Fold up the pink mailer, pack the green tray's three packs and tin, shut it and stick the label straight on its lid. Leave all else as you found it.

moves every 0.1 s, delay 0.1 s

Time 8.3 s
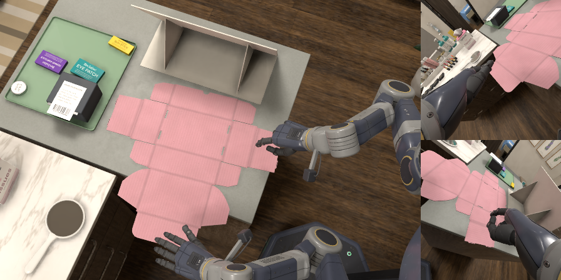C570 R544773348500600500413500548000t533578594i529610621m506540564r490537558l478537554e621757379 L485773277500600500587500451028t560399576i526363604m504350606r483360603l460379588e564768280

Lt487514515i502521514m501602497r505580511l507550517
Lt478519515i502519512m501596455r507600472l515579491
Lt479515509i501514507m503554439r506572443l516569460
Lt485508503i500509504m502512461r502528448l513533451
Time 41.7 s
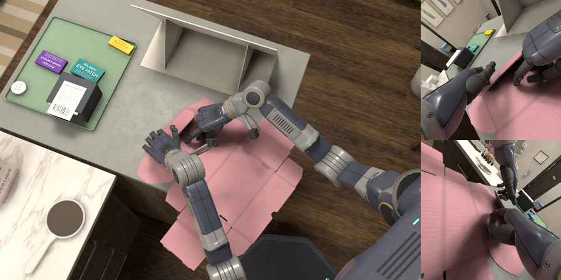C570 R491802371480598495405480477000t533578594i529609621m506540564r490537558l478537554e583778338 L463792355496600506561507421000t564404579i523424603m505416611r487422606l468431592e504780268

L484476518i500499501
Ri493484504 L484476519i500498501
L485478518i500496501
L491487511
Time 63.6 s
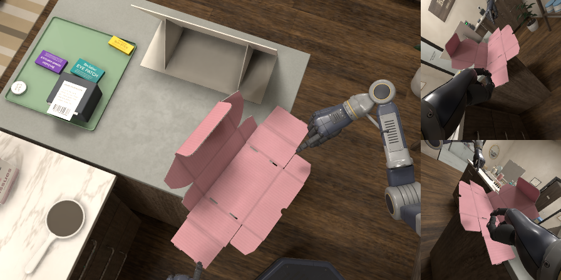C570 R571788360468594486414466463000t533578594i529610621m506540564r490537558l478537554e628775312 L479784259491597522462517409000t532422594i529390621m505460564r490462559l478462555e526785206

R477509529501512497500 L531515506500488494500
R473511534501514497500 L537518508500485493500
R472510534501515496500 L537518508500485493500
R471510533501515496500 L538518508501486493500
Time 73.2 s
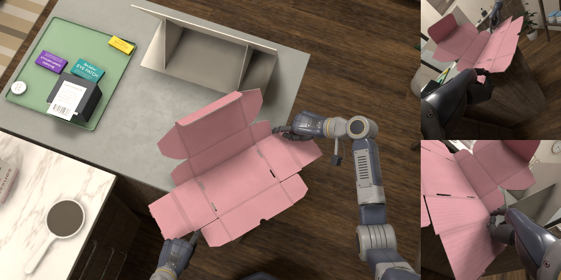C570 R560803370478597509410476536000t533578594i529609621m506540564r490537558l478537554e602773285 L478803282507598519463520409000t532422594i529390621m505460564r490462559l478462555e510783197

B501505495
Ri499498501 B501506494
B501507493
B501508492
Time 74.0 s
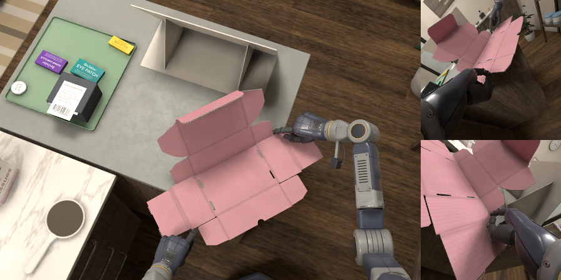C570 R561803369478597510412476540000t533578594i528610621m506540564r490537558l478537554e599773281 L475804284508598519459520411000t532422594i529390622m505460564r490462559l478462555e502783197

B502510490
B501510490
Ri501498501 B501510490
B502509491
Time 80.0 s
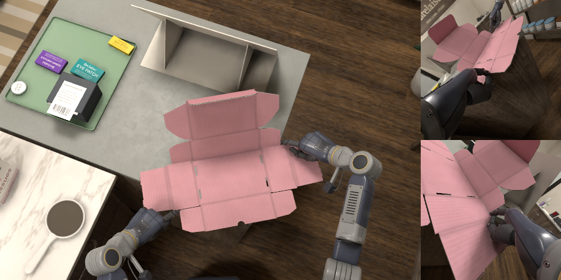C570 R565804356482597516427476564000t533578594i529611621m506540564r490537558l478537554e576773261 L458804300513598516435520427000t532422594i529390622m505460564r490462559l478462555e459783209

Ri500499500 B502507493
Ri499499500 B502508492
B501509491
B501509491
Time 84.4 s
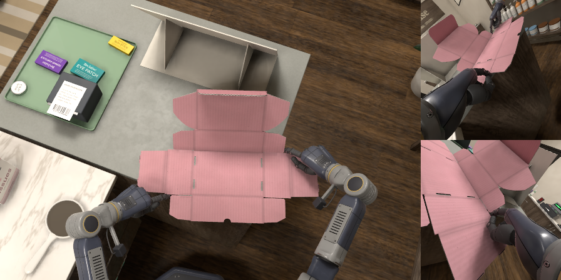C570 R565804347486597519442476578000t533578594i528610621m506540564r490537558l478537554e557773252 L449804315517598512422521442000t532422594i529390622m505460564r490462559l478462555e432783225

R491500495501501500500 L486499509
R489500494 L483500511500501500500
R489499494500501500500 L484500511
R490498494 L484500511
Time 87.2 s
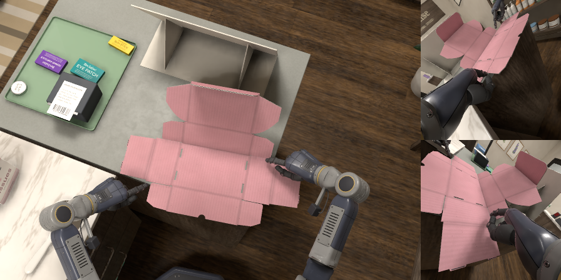C570 R547798339480597511424478561000t533578594i529610622m506540564r490537558l478537554e554775252 L432801318515598514418520446000t532422594i521383619m505460564r490462559l478462555e428785235

R444505499495484501500 L504486490507511505500i506506502
R457508499496488501500 L512490489509513505500i504503500
R481513498 L520496487510513505500i502499499
R498516497500499501500 L524500485511513504500i502498498
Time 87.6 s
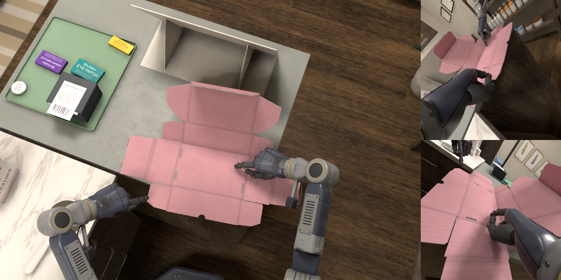C570 R529802339478598502415480548000t533578594i529610622m506540564r490537558l478537554e551774255 L436797314511596524409520464000t532422594i528393624m505460564r490462559l478462555e430785232

R504517496 L525501485511513504500i501497498
R503517497 L526501486511513504500i501496497
Ri499492503 L526501487511513504500i501496497
R498511499i499490504 L525501487510513504500
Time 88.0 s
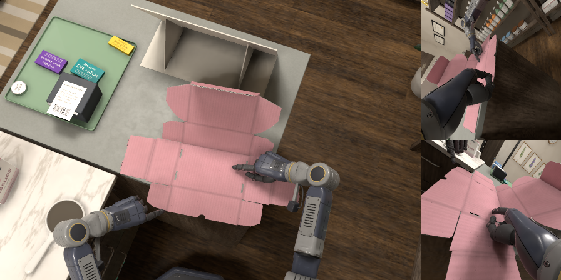C570 R530805338474597504416475548000t533578594i530620617m506540564r490537558l478537554e551775254 L448797308512592538403518486000t532422594i528394624m505460564r490462559l478462555e434782221

Ri499489504 L525500487510513504500e507492479
L519499489508510503500e506493484
Ri498487505 L508500495504505501500
Ri498486506 L501500499
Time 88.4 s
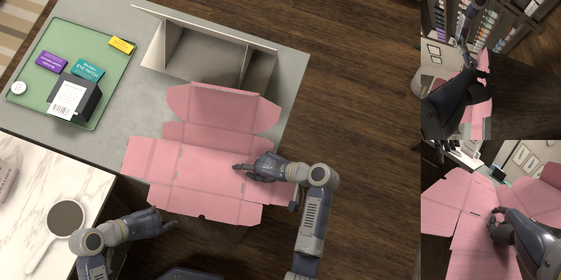C570 R530806338474596505416475547000t533578594i531620616m506540564r490537558l478537554e551775254 L456797304513587547401514502000t532422594i529394624m505460564r490462559l478462555e436779215

Ri497485507 L499500500500500500500
Ri497484507
Ri497483507
Ri497482507
Ri497481508
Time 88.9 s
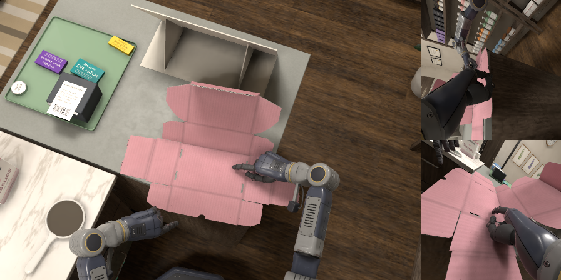C570 R530805338473596505416474547000t533578594i530618617m506540564r490537558l478537554e551775254 L456797304513587547401514502000t532422594i529394624m505460564r490462559l478462555e436779214

Ri497480508 L499500501
Ri497479508
Ri497479508 L500500501
Ri497478508
Ri497476508
Ri497475508
Ri496474508
R500511498i496473508 Le492501499
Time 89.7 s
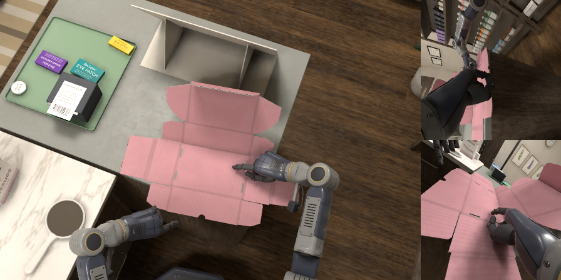C570 R530805339473596505416474547000t533578594i530616619m506540564r490537558l478537554e551775254 L456797304513587547401514502000t532422594i529394624m505460564r490462559l478462555e436779215

Ri496472508
Ri496472508 L503505501e491500496
Ri496471508 L510516502503501500500
Ri496469507 L518526503504502500500
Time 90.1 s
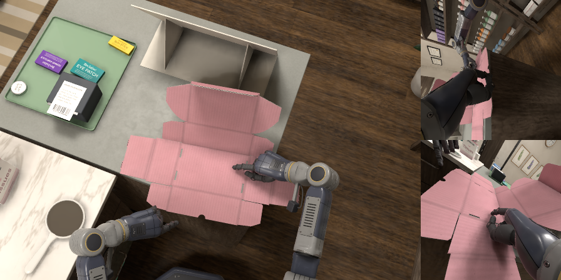C570 R529804339473596505416474547000t533578594i529614620m506540564r490537558l478537554e551775254 L457799304514587547401514503000t532422594i529394624m505460564r490462559l478462555e432779213

Ri496469507 L522529505504501500500
Ri496469507 L522524509504500500500
Ri496469506 L515512517
Ri496468506 L508498520
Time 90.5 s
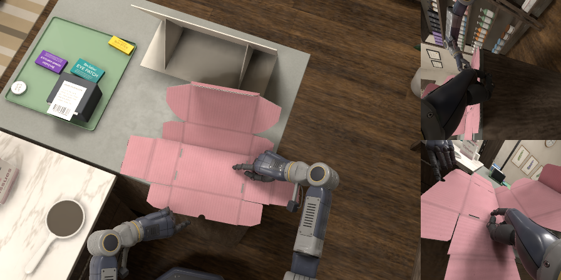C570 R529804339473596505416473547000t533578594i529613620m506540564r490537558l478537554e550775254 L466810308514584552401514505000t532422594i529394624m505460564r490462559l478462555e430779212

L503483513
Ri497469506 L502473507
Ri498470505 L502469507499500500500
L503469510497500500500i500496497
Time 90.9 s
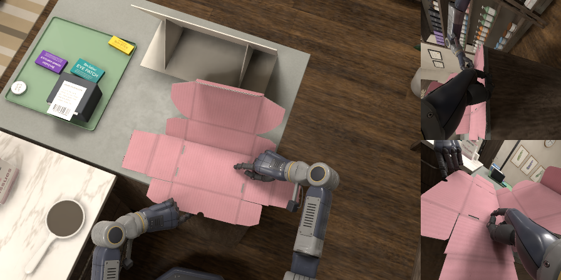C570 R529804339472596506416473548000t533578594i527610621m506540564r490537558l478537554e551775254 L467802312514584552401514505000t532422594i530394624m505460564r490462559l478462555e428782220

L504469517495500500500i498495497
L505471526492501500500i498494496
Ri499470505 L507477535488501500500i497494495
L509485541486501500500i497495495
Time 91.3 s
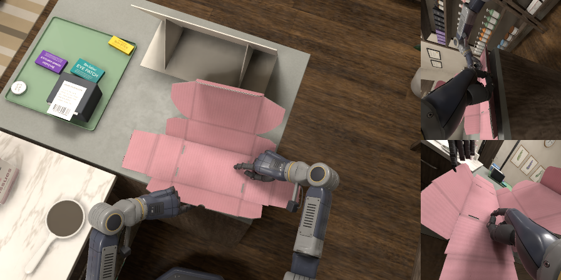C570 R529804339473596506416473548000t533578594i527610621m506540564r490537558l478537554e550775254 L468790320515589544401514506000t532422594i531394624m505460564r490462559l478462555e420786245

L510496543487500500500i496495496
L509504541490500500500i496494497
Ri498470506 L507511534493500500500i496493497
L505516526496499500500i495498500
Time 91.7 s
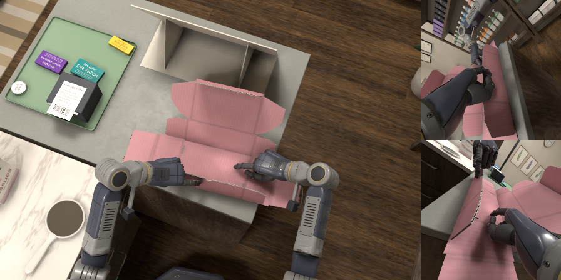C570 R529804339472596506416473548000t533578594i528610621m506540564r490537558l478537554e551775254 L472789337515595527401514506000t532422594i530388619m505460564r490462559l478462555e416781269

Ri498471506 L503518518498499500500
L502515512499499500500
L502512508i494504503
Ri499471505 L502505500i493506504
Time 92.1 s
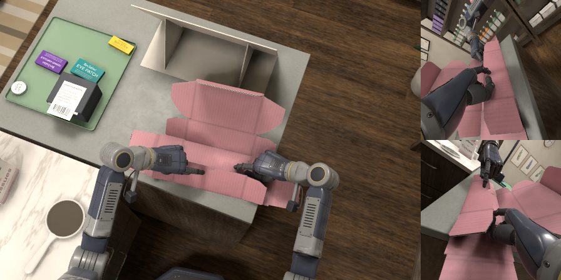C570 R529804339473596506416473548000t533578594i527609622m506540564r490537558l478537554e550775254 L473794342518596523402517507000t532422594i532383616m505460564r490462559l478462555e416780272

Ri500471505 L499492483i492508504
L494484467499497504500i492509504e495507481
L490487459497498503500e495507477
L484495460495499502500i498502501
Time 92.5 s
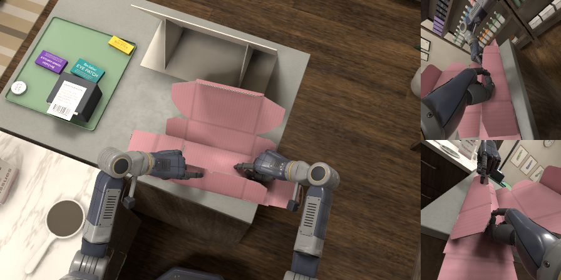C570 R530804340472596506417473548000t533578594i530610621m506540564r490537558l478537554e551775254 L471789334516596522401516505000t532422594i524390620m505460564r490462559l478462555e415783265

L476501467493499501500i500502502
Ri497470505 L466504477493498500500i504500501
L456504488493497499500i505500500
L450504495493496498500i504499499
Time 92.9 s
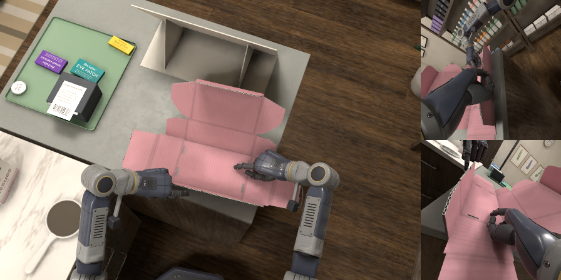C570 R530804339472596506417473548000t533578594i529610621m506540564r490537558l478537554e551775254 L459790322516598514401516502000t532422594i526392622m505460564r490462559l478462555e415785256

L448505501493495497500
L448507506493493496500i501499500
L449507511494492495500
L457507520495492495500
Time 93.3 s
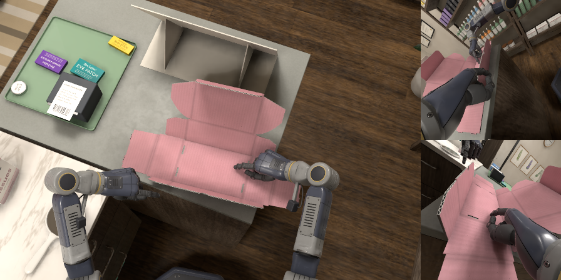C570 R529804339472596506417473548000t533578594i529610621m506540564r490537558l478537554e551775254 L436793323521597506403522491000t532422594i529390621m505460564r490462559l478462555e412784257

L474508534498491494500
L489507544500490494500
L499506549501490494500
L504505542502492495500
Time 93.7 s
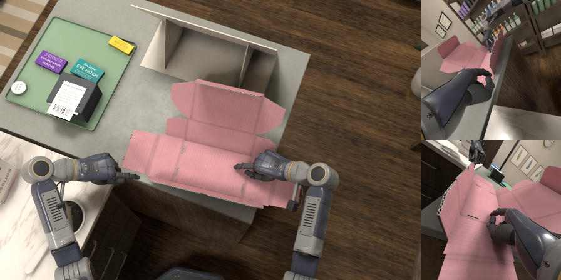C570 R529804339472596506417473548000t533578594i529610621m506540564r490537558l478537554e551775254 L426796339530595507408531477000t532422594i529390622m505460564r490462559l478462555e407780267

Ri497471505 L504503522
L503500506501498500500
L502499500501499500500
hold
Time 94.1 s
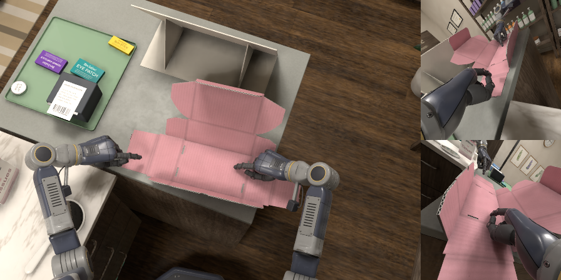C570 R529804339472596506416473548000t533578594i529610621m506540564r490537558l478537554e550775254 L427797348533594510410534472000t532422594i529390622m505460564r490462559l478462555e406779270

hold
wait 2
Ri498472505 L502500499
L503500499
hold
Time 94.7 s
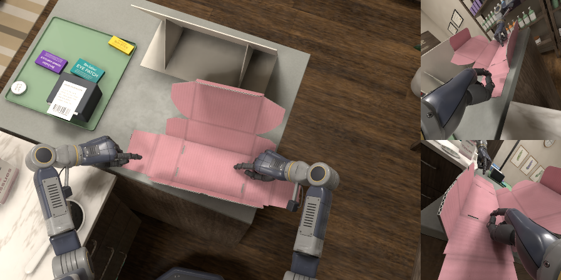C570 R529804339472596506416473548000t533578594i529610621m506540564r490537558l478537554e551775254 L428797348533594510410535472000t532422594i529390622m505460564r490462559l478462555e406780269

hold
L501499500
L501499501
L507500517500500499500
L514501537501500498500
L519502548501500498500
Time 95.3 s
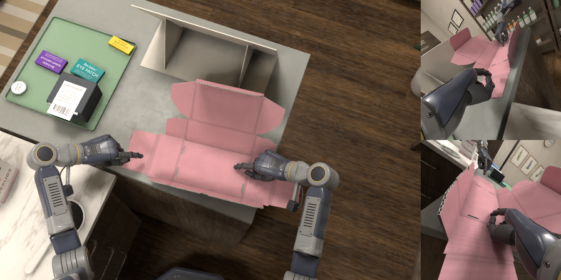C570 R529804339472596506416473548000t533578594i528610621m506540564r490537558l478537554e551775254 L430797353534593510411536472000t532422594i529390622m505460564r490462559l478462555e405777275

L520502549501499497500
L522502547501499497500
L524504543502499497500
L529509529
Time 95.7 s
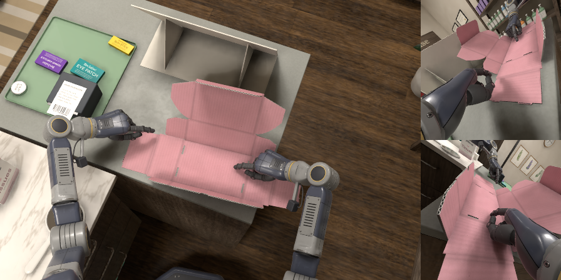C570 R529804339472596506416473548000t533578594i529610621m506540564r490537558l478537554e551775254 L439798374538592511413540472000t532422594i529390622m505460564r490462559l478462555e407767292

L533513511
L528510495501500500500
L518503484501501500500e503513485
L506495475501502500500
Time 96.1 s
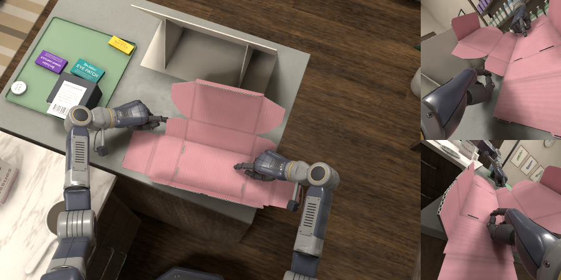C570 R529804339472596506416473548000t533578594i529610621m506540564r490537558l478537554e550775254 L451802377539591512413541472000t532422594i528391622m505460564r490462559l478462555e410769290

L496489469500503500500
L498490467500504500500
L506494467500504500500i501499499
L518497472
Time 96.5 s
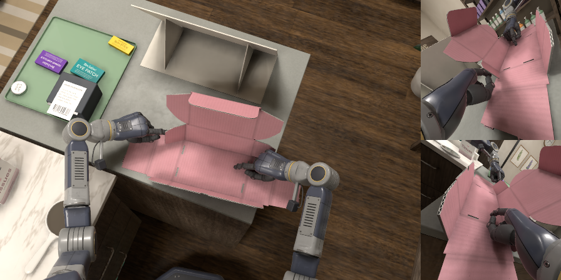C570 R529804339472596506416473548000t533578594i529610621m506540564r490537558l478537554e550775254 L451799364540591511412541477000t532422594i528391622m505460564r490462559l478462555e410776280

L528498480499499500500
L534498491500495500500
L535498502500493500500i502499500
L533503510500492500500
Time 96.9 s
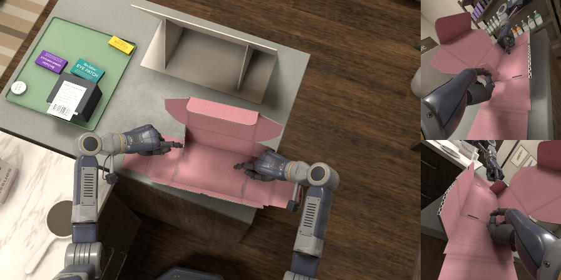C570 R529804339472596506416473548000t533578594i529610621m506540564r490537558l478537554e550775254 L462798357539591512413541473000t532422594i528391621m505460564r490462559l478462555e415779274

L528508513500492500500
L504499513500499500500i500498499
L475485515501508500500
L460487523501510499500
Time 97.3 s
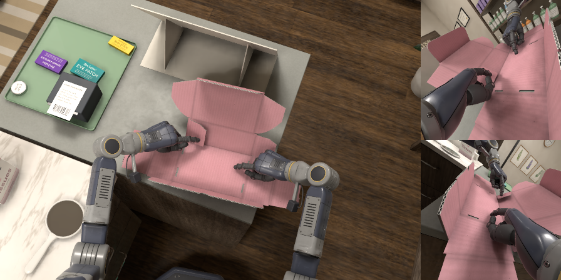C570 R530804339472596506416473548000t533578594i529610621m506540564r490537558l478537554e550775254 L468797363538591514414541469000t532422594i530390621m505460564r490462559l478462555e415777279

L462500530500508499500
Ri498471505 L480516535501502497500i499501501
L500528535502496495500
L520527522502496494500
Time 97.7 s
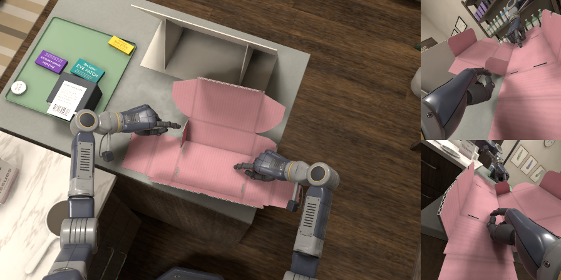C570 R529804339472596506416473548000t533578594i529610621m506540564r490537558l478537554e551775254 L456800376543589512414545476000t532422594i529389621m505460564r490462559l478462555e413767293

L534517506503497492500
L527503494503498494500
L510491489
L499484489
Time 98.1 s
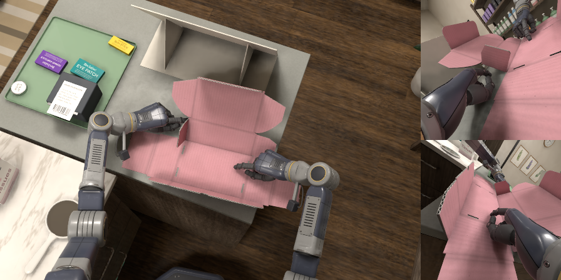C570 R530804339472596506416473548000t533578594i529610621m506540564r490537558l478537554e550775254 L466805379551585516419553474000t532422594i529390622m505460564r490462559l478462555e417769291

L498485489
L500492495
L502501502
L502507505
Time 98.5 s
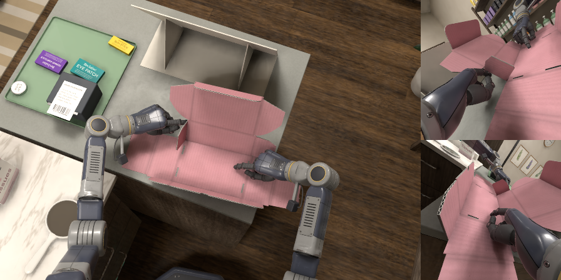C570 R529804339472596506416473548000t533578594i529610621m506540564r490537558l478537554e550775254 L466800376550585516419553474000t532422594i528390622m505460564r490462559l478462555e416771288

L501507506
Ri497471506 L487504509499500503500
L469499510497500507500
L461495498497502510500e480493505
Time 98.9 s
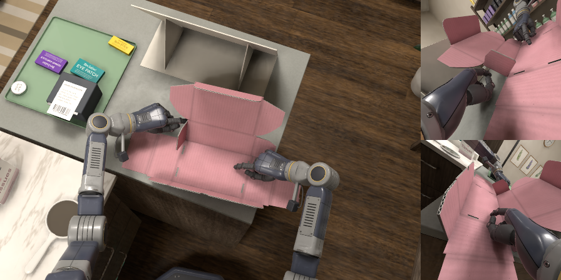C570 R530804339472596506416473548000t533578594i529610621m506540564r490537558l478537554e550775254 L462802379548586515418550474000t532422594i529390622m505460564r490462559l478462555e414767293

Ri497470506 L463492480497504510500e479504491
L468490465498505509500
L472490458498507509500
L474490455497507509500
